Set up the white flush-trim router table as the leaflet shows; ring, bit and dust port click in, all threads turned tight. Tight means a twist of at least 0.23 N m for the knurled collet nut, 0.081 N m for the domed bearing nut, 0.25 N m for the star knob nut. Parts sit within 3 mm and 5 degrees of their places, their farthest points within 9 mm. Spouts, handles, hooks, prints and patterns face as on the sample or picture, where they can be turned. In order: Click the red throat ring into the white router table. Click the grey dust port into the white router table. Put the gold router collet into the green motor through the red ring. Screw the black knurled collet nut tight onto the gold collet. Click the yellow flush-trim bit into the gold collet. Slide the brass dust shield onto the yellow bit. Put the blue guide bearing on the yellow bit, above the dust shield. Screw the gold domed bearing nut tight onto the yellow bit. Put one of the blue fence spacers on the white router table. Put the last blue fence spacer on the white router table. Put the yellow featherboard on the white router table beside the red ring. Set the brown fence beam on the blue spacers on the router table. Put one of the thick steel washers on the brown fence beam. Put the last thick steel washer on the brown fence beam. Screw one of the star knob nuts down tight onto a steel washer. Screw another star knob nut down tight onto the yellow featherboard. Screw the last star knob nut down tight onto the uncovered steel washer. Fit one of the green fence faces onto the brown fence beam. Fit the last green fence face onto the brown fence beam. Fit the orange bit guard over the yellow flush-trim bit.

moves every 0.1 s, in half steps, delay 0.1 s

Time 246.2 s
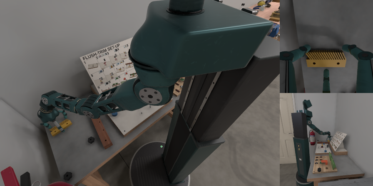C547 R361681359500600500597500525099t500442652i550529652m450529653e440617343

hold
hold
Rt500504500i497499500m502499500
Rt500509500i493496500m507496500
Rt500512500i489494500m510494500
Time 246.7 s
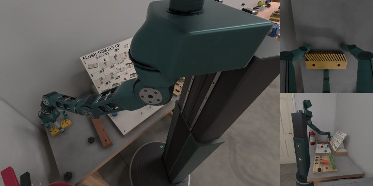C547 R361682359500600500597500525093t500446652i548528652m452528653e440617343

Rt500511500i489494500m510494500
Rt500510500i490494500m510494500
Rt500504499i494497499m506497499
Rt500509498i488493497m513492497
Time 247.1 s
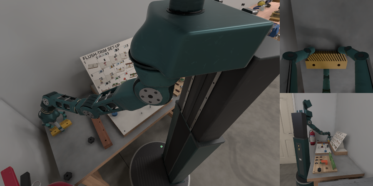C547 R361682359500600500597500525073t500456653i538522652m460523653e440617343

Rt500515496i481489494m521488494
Rt500516496i481489494m522487494
hold
Rm521488494
Rt500513497i483490495
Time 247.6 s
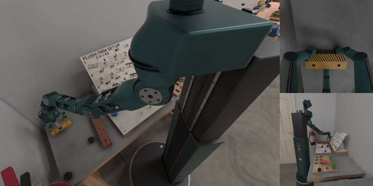C547 R361682359500600500597500525068t500459652i535520651m461523652e440617343

hold
R500498500
R500482500
R504464499
R522446501
R546436503500496500500
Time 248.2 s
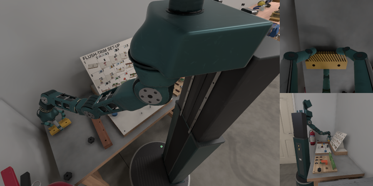C547 R362675359500600500597500525068t500459652i535520651m461523652e442619342

R570434505500494500500
R589438505500492500500
R598442506499492498500
R596442507499492498500
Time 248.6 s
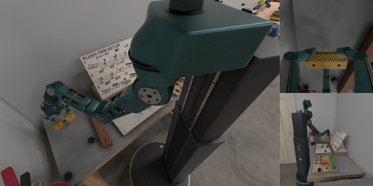C547 R379662360499600500596501530068t500460652i535520651m461523652e453630342

R589444507499492498500
R582450505499492498500
R565462503
R543474502499496496500
